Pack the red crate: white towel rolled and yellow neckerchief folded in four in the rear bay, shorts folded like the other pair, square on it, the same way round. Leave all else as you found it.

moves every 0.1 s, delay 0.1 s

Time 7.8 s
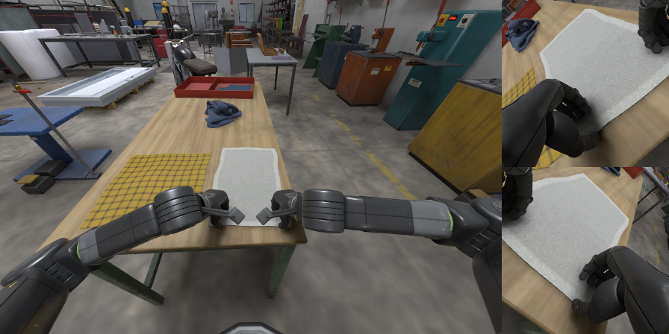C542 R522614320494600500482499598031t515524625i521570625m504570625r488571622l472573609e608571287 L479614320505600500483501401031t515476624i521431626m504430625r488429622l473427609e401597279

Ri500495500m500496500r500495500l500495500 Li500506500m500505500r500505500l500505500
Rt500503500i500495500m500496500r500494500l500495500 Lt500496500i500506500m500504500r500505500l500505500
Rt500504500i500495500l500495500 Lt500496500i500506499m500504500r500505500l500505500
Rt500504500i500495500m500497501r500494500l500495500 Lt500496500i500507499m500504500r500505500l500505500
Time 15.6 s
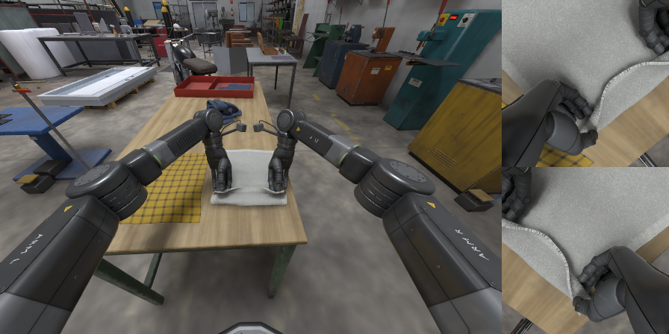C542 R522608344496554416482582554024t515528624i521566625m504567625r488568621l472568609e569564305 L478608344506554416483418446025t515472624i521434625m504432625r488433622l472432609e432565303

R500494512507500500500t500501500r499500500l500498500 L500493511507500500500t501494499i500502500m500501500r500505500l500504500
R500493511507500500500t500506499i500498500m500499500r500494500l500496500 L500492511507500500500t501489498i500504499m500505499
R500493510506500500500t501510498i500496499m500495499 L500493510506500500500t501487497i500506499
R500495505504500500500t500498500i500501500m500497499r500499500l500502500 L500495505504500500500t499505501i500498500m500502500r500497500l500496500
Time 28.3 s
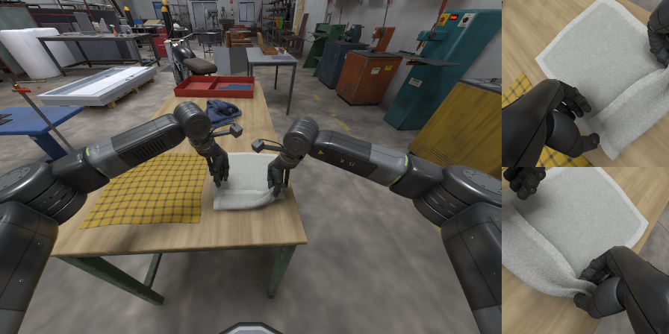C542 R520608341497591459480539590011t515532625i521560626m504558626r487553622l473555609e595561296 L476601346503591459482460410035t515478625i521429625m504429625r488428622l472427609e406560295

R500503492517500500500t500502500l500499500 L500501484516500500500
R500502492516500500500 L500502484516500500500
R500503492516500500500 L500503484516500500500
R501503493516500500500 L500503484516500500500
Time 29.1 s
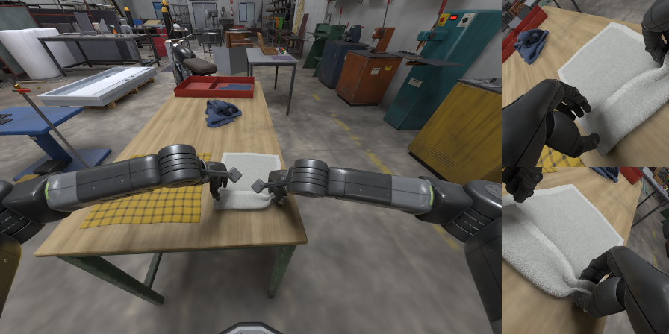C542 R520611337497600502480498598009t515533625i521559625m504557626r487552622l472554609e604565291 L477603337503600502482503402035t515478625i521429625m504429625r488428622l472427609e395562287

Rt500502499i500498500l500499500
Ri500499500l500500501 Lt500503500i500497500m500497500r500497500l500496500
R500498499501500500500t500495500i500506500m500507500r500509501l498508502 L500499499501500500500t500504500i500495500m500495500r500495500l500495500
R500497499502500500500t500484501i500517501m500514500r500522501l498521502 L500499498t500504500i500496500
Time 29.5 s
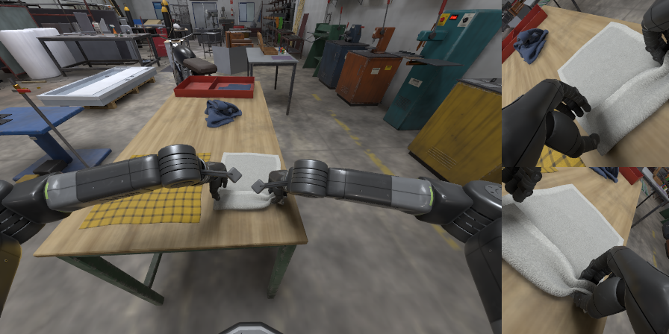C542 R520611337496600502480498598010t515533624i521559626m504556626r487552622l472554610e604565291 L476603337503600502482502402038t515480625i521427625m504427625r488426622l472424610e395562287

Rt500479500i500522500m500525500r500524500l499524500 L500500497502500500500
R500497498501500500500i500517499m500519499r500522499l502522498
R500497499502500500500t500491499m500511499 L500499498502500500500
R500497499 L500499498
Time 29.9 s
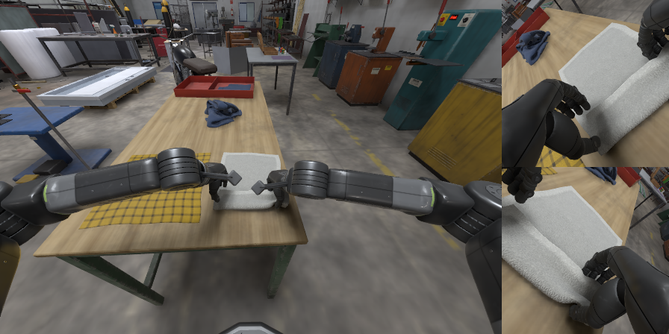C542 R520611337496600504480495598053t515513625i521581625m504581625r487580622l471582610e604565291 L476603336503600504482504402044t515482625i521424625m504424625r488423622l472422610e394562287

R500498499502500500500i500501500 L500499497501500500500
R500498499 L500499497501500500500
R500498499501500500500 L500499498502500500500
R500496498502500500500 L500500498502500500500
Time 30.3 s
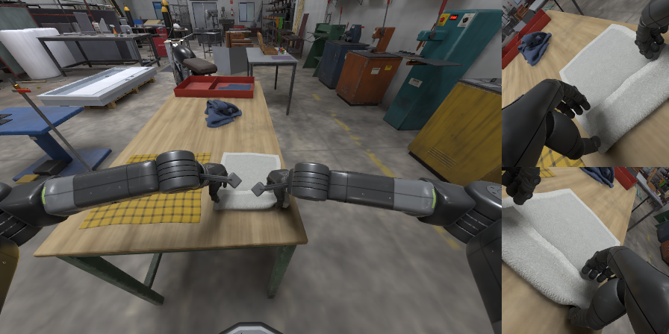C542 R520610337496600506480493598057t515511624i521583625m504582625r487584622l472585610e604565290 L476603336503600505482506402044t515482625i521424625m504424625r488423622l472422609e394563287

R500492496503500500500 L501500496503500500500
R500489494504500500500 L501500494504500500500
R500487494505500500500 L500501493505500500500
R500486493505500500500 L500501493505500500500
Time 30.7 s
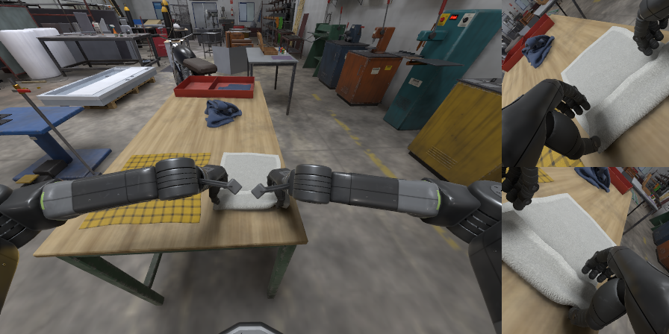C542 R520607336496599511480489597057t515510624i521583625m504582625r487584622l472585610e605564290 L476603334503599510482511402044t515482625i521424625m504424625r488423622l472422609e393563286

R500486494505500500500 L500501493505500500500
R500488494505500500500 L500501494505500500500
R500493496 L499501496
hold
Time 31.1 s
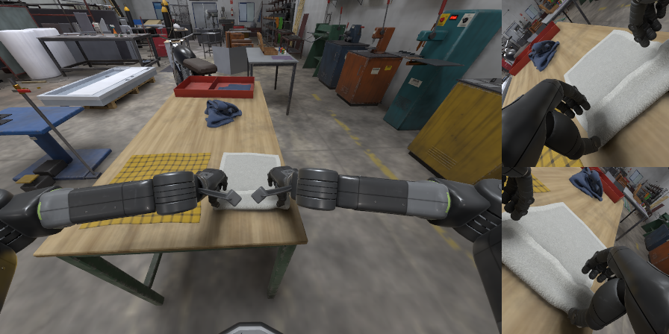C542 R520603334496599517480483596057t515510624i521583625m504582625r487584622l472585610e605563290 L476604333503599516482517403044t515482625i521424625m504424625r488423622l472422610e392565285

hold
hold
hold
R501501504498502501500t500504500i500496500m500497500r500497500l500498500 L500500505498500499500t500495500i500503500m500503500r500504500l500502500
R502503509495504501500t500510500i500491500m500491500r500491500l500492500 L500502511495500499500t500489500i500509500m500509500r500509500l500508500
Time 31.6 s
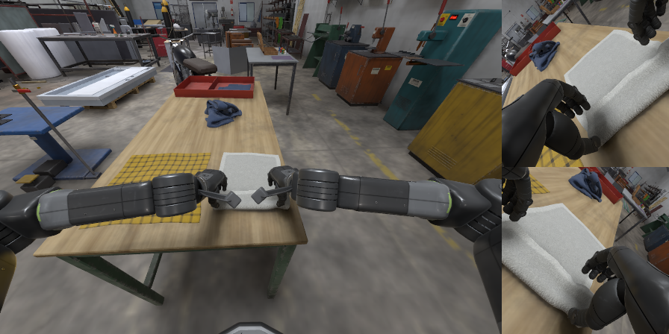C542 R520602334496598517480482596057t515511624i521583625m504582625r487583622l472585610e606563290 L476604332503598517482517403044t515482625i521424625m504424625r488423622l472422609e392565285

R503505513493506502500t500512500i500488500m500488500r500488500l500489500 L500503516494499499500t500492500i500512500m500512500r500512500l500511500e504496504
R503505514493506502500t500511500i500488500m500488500r500487499l500490500 L500503516494499499500t500495500i500505500m500505500r500505500l500506500e505495505
R503505513494506501500t500510500i500489500m500490500l500490500 L500502515494499499500i500502500m500502500r500504500l500504500
R503504512494506501500t500508500i500495500m500495500r500494500l500496500 L500502514494499499500t500491498i500504499m500501499
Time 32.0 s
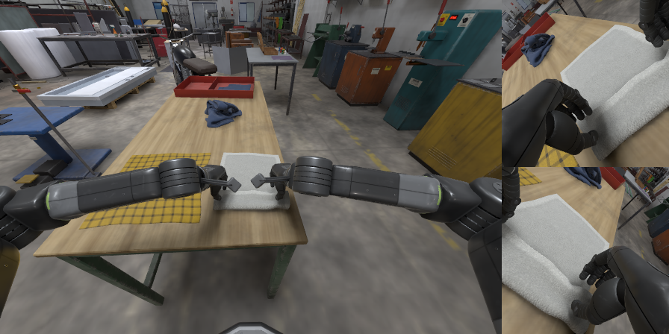C542 R521605339495599509488491599030t515524624i521569625m504568625r487569622l472572610e604563291 L476606338505600509483509402025t515473625i521434625m504434625r488434622l472431610e393564286

R503504513494506501500t500502500i500497500m500497500r500496500l500495500 L500502515494499499500t500498500i500502500m500502500
R503505513494506501500t500499500 L499503515494499499500t500495499i500503500m500502500
R502505513494505501500t500505498i500496499m501498499 L499503515494499499500t501487496i499507498m500504499
R503505512495505501500t500501500i500499500m500499500 L499503513494499498500t500501500i499500500m500501500
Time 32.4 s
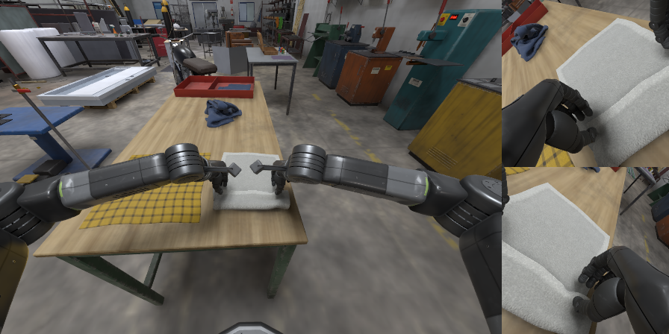C542 R522607344494600500496500600021t515528624i521564625m504564625r487564621l472566610e601563292 L476607344506600500485500401016t515467624i521437625m504436625r488436622l472433610e396564288

R502506507497504501500t500503500i500499500m500499500r500496500l500496499 L500504508i500497501
R501508502t501508498i500496499m500497499r500495500l500495499 L500507503
R500509499t500500501i500501500m500501500r500501500l501501500 L500509499
R500509499 L500510498
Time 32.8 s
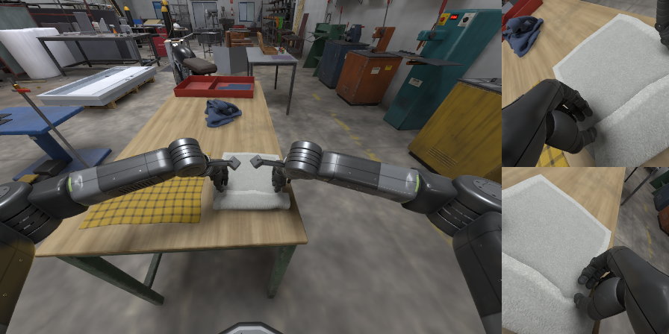C542 R523610347493600496501504600012t516534623i521561624m504562624r487560621l472562609e600564293 L476610347507600495485496401018t515469624i521436626m504437625r488436622l472433610e398565289

R500507500m500502501 L500507499
R500504500 L500504499
R500502499 L500502499
R500502499 L500502499
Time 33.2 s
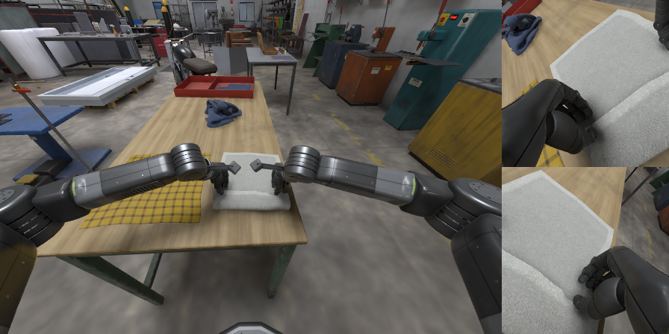C542 R523613347493600497501503600018t515530625i521564625m504563625r487564621l473566609e600566293 L476613347508600495485497401018t515469624i521436626m504437625r488436622l472433610e398567289

R500502499t500499499 Lt500501501
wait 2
Rt499499500
Rt500502500i500499500r500496500l500496500 Lt500502500
R500501498t500499500i500502500m500503500r500499501l499499501 Lt500507500i500495500m500494501r500495500l500496500
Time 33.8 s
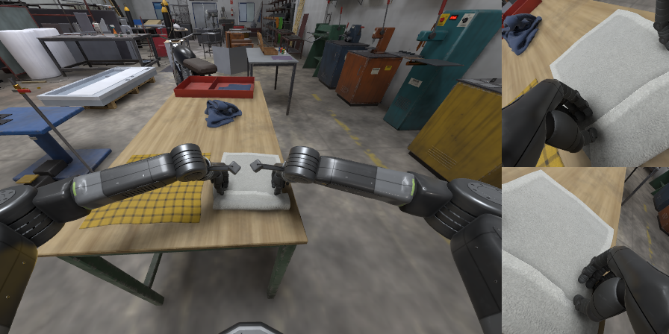C542 R523613348493600497501503600018t515530624i521564625m504563625r487564621l473566609e600566294 L476613348508600495485497401018t515469625i521436626m504437625r488436622l472433610e398567289

R500501497t500487502i500513502m500513502r500512502l499508501 L500502497t500514500i500490500m500487501r500490500l500490500
R500501496t500474501i500525501m500522501r501522501l497525500 L500501496t500522500i500484500m500479500r500485500l500487500
R500501496t500473500i500526500m500526501r501524500l499526498 L499501495t501528498i500479499m501474498r500484500l500484500
R501502496t500477498i500522498m500524499l500518496 L499501496t501532497i500474498m501471497r500483500l501486499
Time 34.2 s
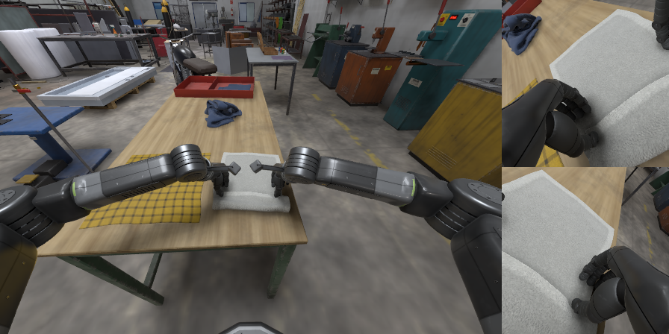C542 R522613347493600497501503600039t515519625i521574627m504573625r487574623l471576611e600566294 L476613347508600496485497401037t515479624i521427626m504426625r488426622l472423610e397567289

R501502496500500500500t500485498i500515498m500519499r500511498l502508497 L499501496t501531495i500473497m501471496r500483500l501488497
R501502496t500495499i500510498m500514499 L499501496501500500500t500522496i500480497m500478497r500486499l500491497
R500501496t500502501i500505499m500509500 L499500496i500489498m500487499r500491499
R500501496t500505501i500499500m500503501r500499500l500501500 L499500495t499493503i500505502m499499502r500498500l499497499
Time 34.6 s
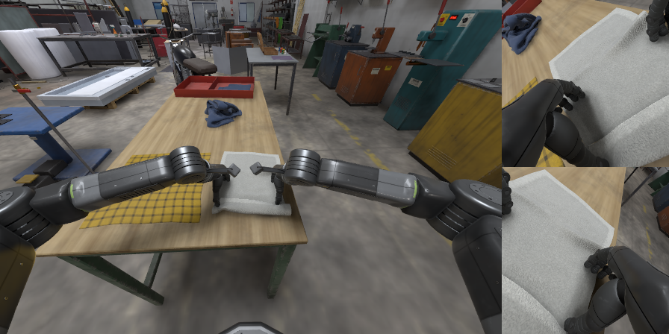C542 R522613346493600498501502600084t515497623i521597625m504595624r488592622l472592608e600566293 L476613346507600496485497401096t516513621i521397623m505395622r488406622l473408608e397567288

R500501496500500500500t500508501i500493501m500496501r500495500l500498501 L500499495t499476506i500516504m499512504r500504500l500501500
R501501496t500512501i500489502m500492501 L500499496t500463505i500522504m499518504r500506500l500501500
R501501496t500516501i500489502m500490501 L500500496t502455500i500524502m500519502
R500501496t500510500r500498500l500497501 L499501496t502464497i500518500m500513501r500502500
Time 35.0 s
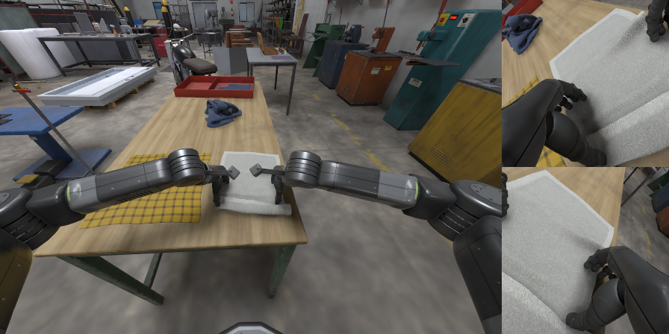C542 R522613345493600499501502600078t515503625i521595625m504598624r488590621l472592608e601567293 L476613344508600497485498401091t515504624i521403625m504395624r488404621l473406607e396567288

R500501495t500503500i500496500m500495501r500497500l500496501 L499502496t501481496i500511499m500510500r500506500l500504502e498498499
R500502495t500499499i500497499m500495500r500495500l500495500 L499502496501500500500t500489496i500516497m500520499r500511500l500510502
R500502495500500500500t500498499m500495500r500495500l500496500 L500502495t499499499i500510498m500517499r500515500l500515502
R500502495m500495500r500495500l500496500 L500501495t499504501i500505499r500516500l500516500
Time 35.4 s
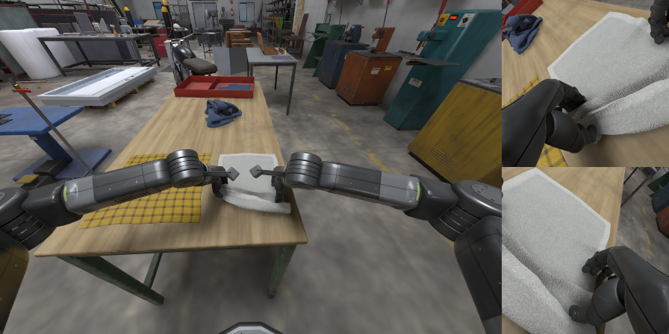C542 R522613344493600499501501600059t515514625i521586626m504590625r488586621l472586610e601567292 L475613343508600497485498401028t516465622i521428625m504416625r488413621l473411609e395567287

R501501495i500498500m500495501r500495500l500496500 L499500495m500505500r500516500l500515500
R501501495 L499500495t500507502
R500501495l500498500 L499501495r500506500
R500501495i500499500m500497500r500499500 L499501495t499505501r500503500l500503500
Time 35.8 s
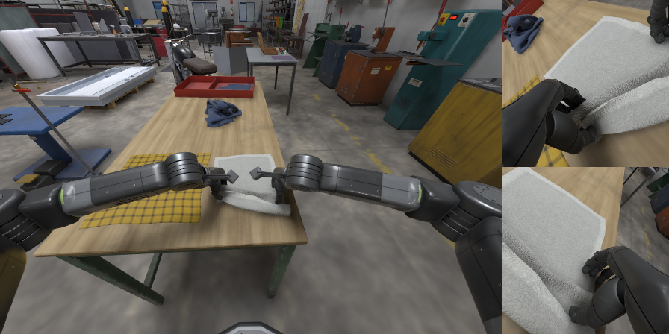C542 R522613342493600499500501600057t515513624i521584625m504586625r488579621l472581609e601567292 L475613342508600498485499401022t516467622i521434624m504428625r488432621l473430609e394567286

R500502495500500500500r500499500l500499500 L499501495501500501500t499505501
R501502495i500499500 L499501495
R501501495m500498500r500499500l500499500 L500501495500500500500t499505501i500499501
L500501496
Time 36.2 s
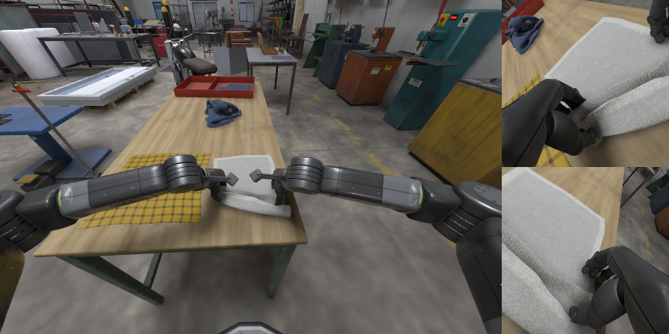C542 R522613341493600500500500600056t515513624i521583625m504585625r488578621l472580609e602567292 L475613340507600499485500401024t516469623i521434624m504428625r488435621l473433609e394567286

Ri500499500r500499500
R500501498m500498500
hold
Rl500499500
Lt499513501i500491500m500491500r500492500l500492500
Lt496528501i500483501m500485502r500486501l503490500
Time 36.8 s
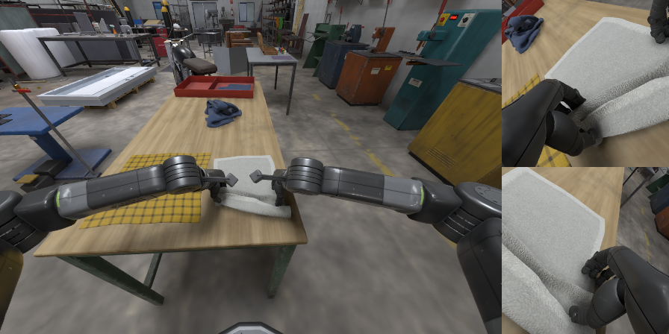C542 R522613341493600500500500600055t515513624i521582625m504584625r488577621l472579609e602567292 L475613340507600498485499401026t515471623i521433625m504428625r488435621l473433609e394567286

Lt496527501i500482501m500484501r500483502l503488500
Lt497520500i500482500m500485500r500483501l502491500
Lr500485499l500492500
Lr500489498l499493499
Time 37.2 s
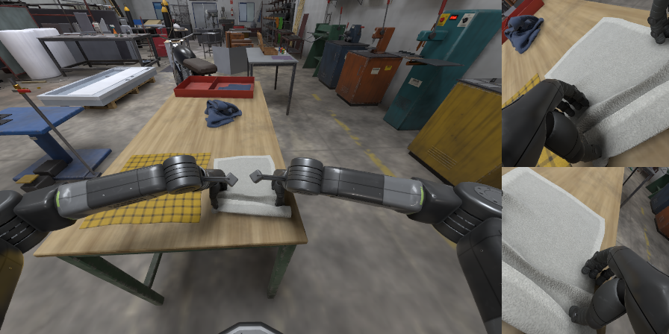C542 R522613341493600500500500600055t515513624i521582625m504584625r488577621l472579609e602567292 L475613340507600498485499401070t511496625i521412626m504411626r488416623l475420610e394567286

Rr500499500 Ll499493499
Ll499494499
Ll499495499
Ll498494498
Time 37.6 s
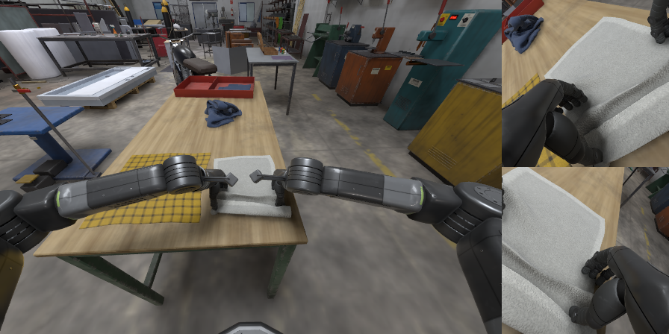C542 R522613341493600500500500600055t515513624i521582625m504583625r488577621l472579609e602567292 L475613340507600498485499401079t511500624i521406626m504406625r488405621l474409608e394567286

hold
hold
Rt498489500i500510500m500509501r500516500l503503500
hold
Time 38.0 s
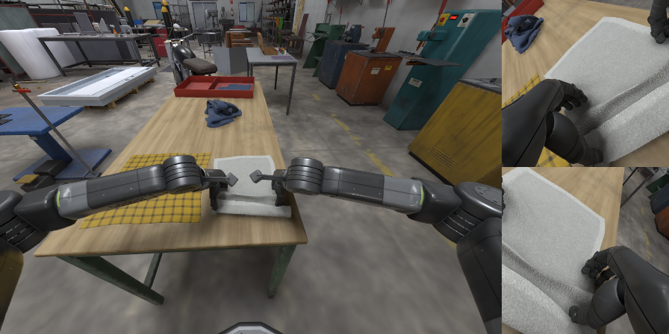C542 R522613341493600500500500600055t515513624i521582625m504583625r488577621l472579609e602567292 L475613340507600498485499401079t511500624i521406626m504406625r488405621l472404607e394567286

Rl502503500
Rl500503500
Rl499503500
Rl499503500
Rl499503500
Rl500503500
Rl500504499
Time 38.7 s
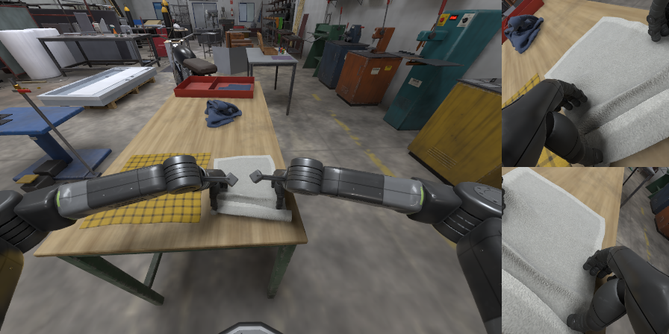C542 R522613341493600500500500600073t513502624i521592625m504590625r488592621l473587609e602567292 L475613340507600498485499401079t511500624i521406626m504406625r488405621l472404607e394567286

Rl499506498
hold
hold
hold
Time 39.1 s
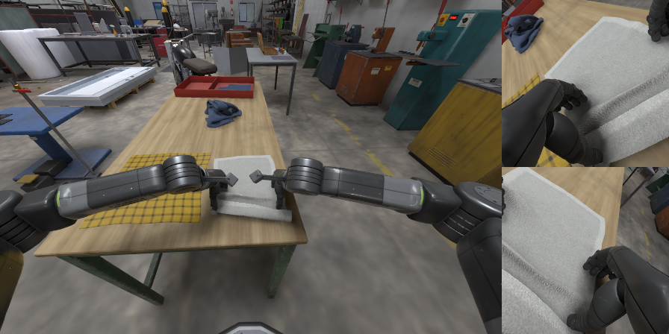C542 R522613341493600500501500600073t513502624i521592625m504590625r488592621l473594607e602567292 L475613340507600498485499401079t511500624i521406626m504406625r488405621l472404607e394567286

R500493498500497499500 L500494498501503501500
R500486497500493498500 L501486497501505502500
R499480496500491498500 L501480497501506502500
R499480496500492498500 L501479497501506502500
R500485497501495498500 L501486497501504502500
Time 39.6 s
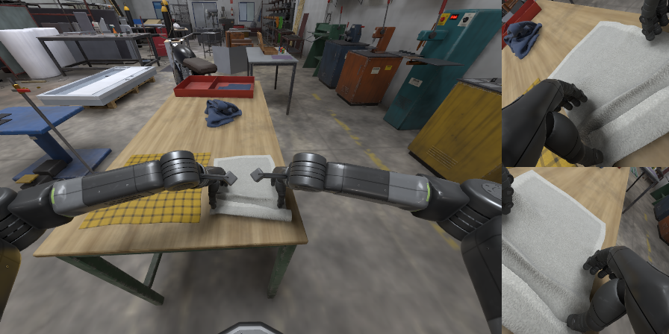C542 R522609339495600499493500600075t513502624i521592625m504592626r488592621l472594607e603564291 L475609339505600498480500402080t511500624i521406626m504405625r488405621l472404607e393565286

R500494498
R500499499500499500500
L500499500
hold
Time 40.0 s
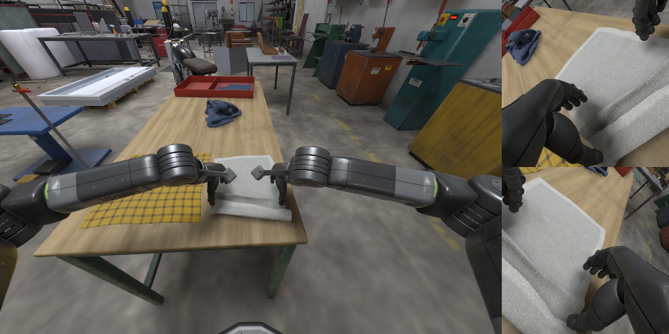C542 R522606339497600500488500599075t513502624i521592625m504592626r488592621l472594607e603562292 L475606338503600499477500403080t511501624i521406626m504405625r488405621l472404607e393563286

R500499496t502507500i500495500m500495499r500494500l500489502 L500499498501500500500t504495500i500503499m500505500r500506500l501505502
R500499491502500500500t502512500i500489500m500489499r500488500l500484502 L501499494502500500500t504489500i500509499m500511500r500512500l501510503
R499499488503500500500t501513500i500488500m500488500r500488500l500485501 L501500491503500499500t503489500i500510500m500512500r500513500l500511502
R499500487504501500500t500512500i500488500m500488500r500488500l500491500 L501499491503500499500t501488500i500513500m500512500r500512500l500511501
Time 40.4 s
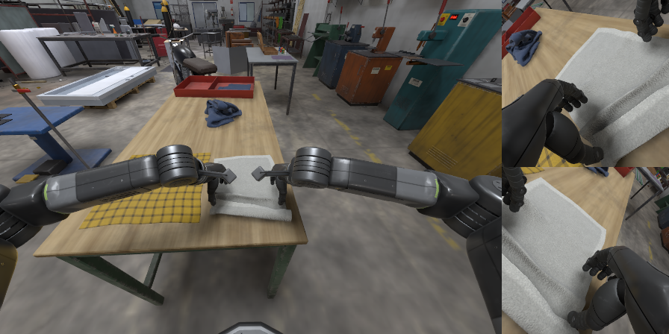C542 R522606338496600500488500599068t514506624i521589625m504589625r488589621l472586609e604562291 L475606338503600500477501403074t513497624i521409625m504408625r488409621l472407608e393563286

R499500487503500500500t500510500i500489500m500489500r500490500 L501499491503500500500t500489500i500512500m500512500r500510500l500510500
R499500486503500500500t501508499i500495499m500498499r500495500l500500499e502498499 L502500492503500500500t500497500i500502500m500501500r500503500l500504500
R499500486503500500500t500498500i500498500m500499500l500499500 L502500491503500500500t501483497i500508499m500504499r500503500l500504500e498499498
R499500487503500500500t500501500i500498500m500497500r500498500 L502500491503500500500t500499500i500503500m500503500
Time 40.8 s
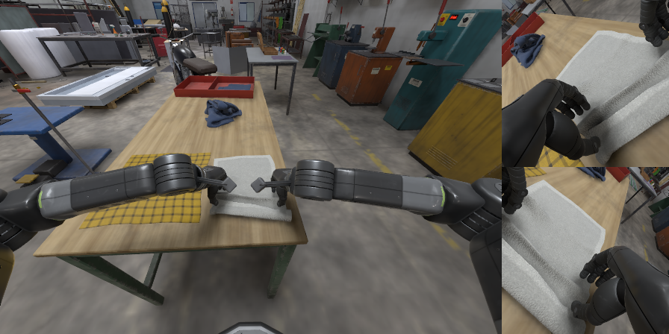C542 R522606333496600505488494599036t515522624i521573625m504574625r488573621l472574609e605563290 L476606335504600505477505403044t515483624i521424625m504424625r488424621l473422610e392564285

R499499487503500500500t501512498i499492499 L502499491504500500500t500497500i500503500m500503500
R499500486503500499500t500501500i500499500m500499500 L502501491503500500500t501485497i500509499m500506499
R499500486503500499500t500505500i500497500m500498500 L501500491503500500500t500502500i500500501m500501500
R499500487503500500500t499495501i500503500m500500501 L501500491503500500500t500506501i500498500
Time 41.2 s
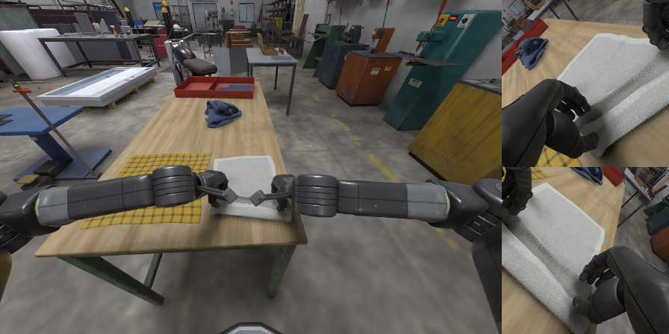C542 R521606328497599510488490599027t516528623i521568625m504571625r488571621l472574609e605563290 L476606332504599509477510403030t515473623i521429625m504428625r488426621l473424610e391565284

R499500487503500500500i500502500 L501499491504500500500
R499499487503500500500 L502499491503500499500
R499499489503500500500 L501499493502500499500i500499500
L500500496501500500500
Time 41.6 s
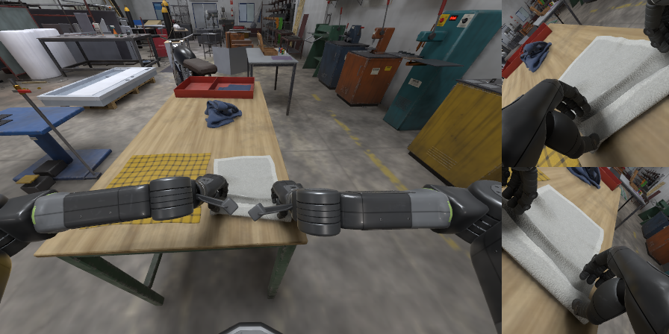C542 R521607323497599514488486598033t515524624i521571625m504571626r488571621l472574609e605564290 L477606329505599514477515404037t515479624i521428625m504428625r488426621l473424610e391566283

hold
hold
hold
R500504498 L501504498
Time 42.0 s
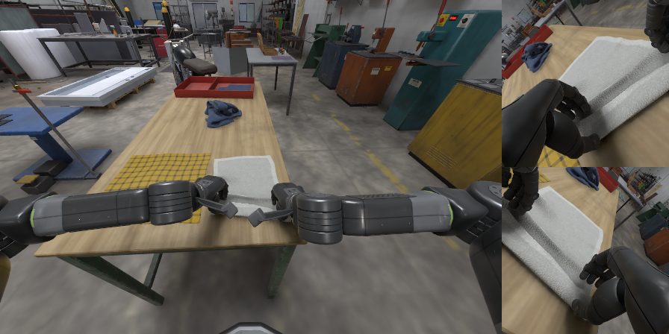C542 R521607322497599516488484598033t515523624i521571625m504571626r488571621l472574609e605564290 L477607328505599515477515404037t515479624i521427625m504427625r488426621l473424610e390566283

R500510497 L501509497
R500514496 L500513497
R500513496 L500512497
R500510497 L500511498
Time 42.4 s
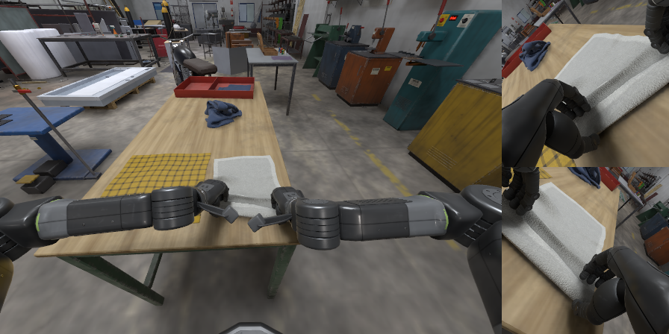C542 R521611321497599516488484598033t515523624i521571625m504571626r488571621l472574609e605566290 L477611327505599515477515404037t515479624i521427625m504427625r488426621l473424610e391568283

R500507499 L500507498
R500504499 L500504499
hold
hold
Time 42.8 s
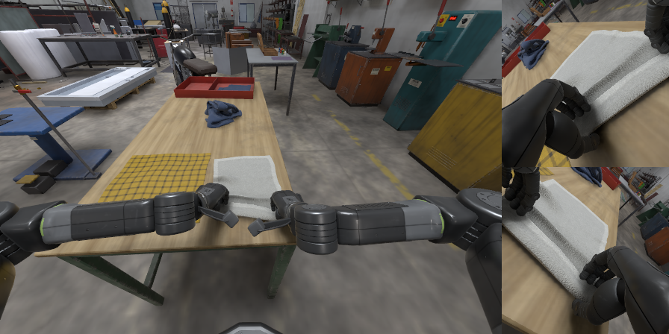C542 R521613321497599516488484598033t515523624i521571625m504571626r488571621l472574609e605568290 L477613327505599515477516404037t515479624i521427625m504427625r488426621l473424610e390570283

Rm499499499 Lt500501500
hold
Rt500503501i500496501m500494500r500495500l500495500 Lt500496500i500504500m500505500r500504500l500503500
Ri500496500m500495500
R501501500t501504500i500495500m500495500r500495500l500495500 Li500504500m500505500r500504500l500504500
Rt501506500i500494500m500495500r500495500l500495500 L500500500t500496500i500504500m500505500r500504500l500504500
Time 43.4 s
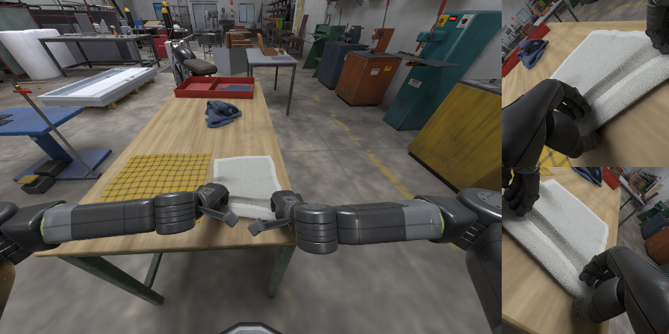C542 R521613321497599515488484598028t514524625i521568626m504567625r488567621l472570609e605568290 L477613327505599515476515404032t515477624i521430625m504431625r488429621l473427610e390570283

Rt500506500m500495500r500495500l500495500 Li500504500m500505500r500504500l500504500
Rt500505500i500494500m500495500r500495500l500494500 Lt500496500i500504500m500505500r500504500l500505500
Rt500506500i500493500m500494500r500495500l500494500 Lt500496500i500504500m500505500r500504500l500505500
Rt500507500i500493500m500494500r500495500l500494500 Lt500496500i500504500m500506500r500504500l500506500
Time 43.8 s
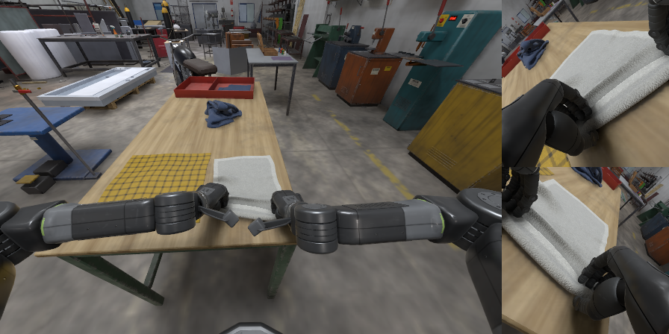C542 R521613321497599515488484598020t515528625i521563626m504563626r488562622l472564609e605568290 L477613327505599515476515404024t515473624i521434625m504435626r488433621l473431610e391570283

Rt500507499i500492499m500494499r500495500l500494500 Lt500496500i500505500m500506499r500504500l500506500
Rt500507499i500492499m500493499r500495500l501494500 Lt499496500i500505500m500506499r500504500l500506500
Rt499507499i500492499r500495500l501494500 Lt499496500i500505500m500506499r500504500l500506500
Ri500492498m500494499r500495500l500494500 Lt499495500i500505500m500505500r500504500l500506500
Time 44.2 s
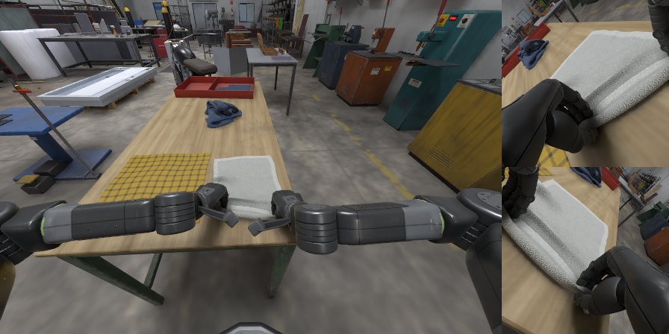C542 R521613321497599516488484598007t516534625i521557626m504557626r488555622l472555610e605568290 L477613327505599515476516404014t516469624i521440625m504441626r488439621l472440610e391570283

Rt500511497i499491497m501496498r500493500 Lt500495500i500506500m500506500r500504500l500506499
Rt502528489i498483493m501491496 Lt500494500i500506500m500506500r500505500l500506499
Rt505541478i497476488m501487493 Lt500493499i500507499m500502498r500505500l500506500
Rt506544475i498474487m501485493 Lt500497499i500508498m500502498r500505500
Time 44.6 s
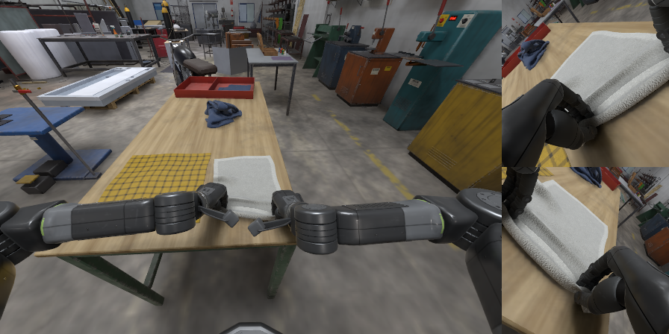C542 R521613321497599516488484598003t516536625i521554626m504556626r488548622l472550610e605568290 L477613327505599515476516404007t515466625i521444627m504444627r488444621l472447609e391570283

Lt500495498i499505498m500504498r500506500
Rt505542475i497474487 Lt501479493i498512495m500508497r500506500
Lt503464484i498519491m500512495
Lt506455475i498525487m501514493
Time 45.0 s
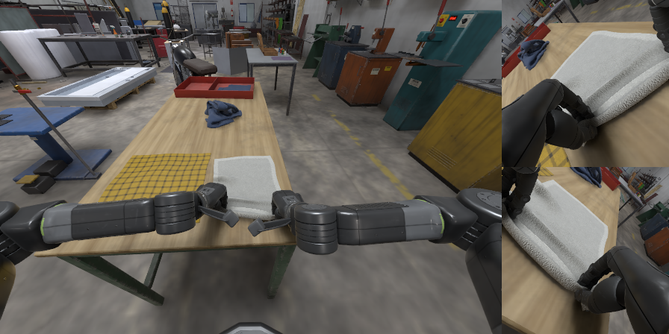C542 R521613321497599516488484598002t516538625i521554626m505556626r488547622l472550610e605568290 L477613327505599515476516404006t516466625i521446626m504445626r488450622l472451609e391570283

Lt506457475
Li499526487
hold
hold
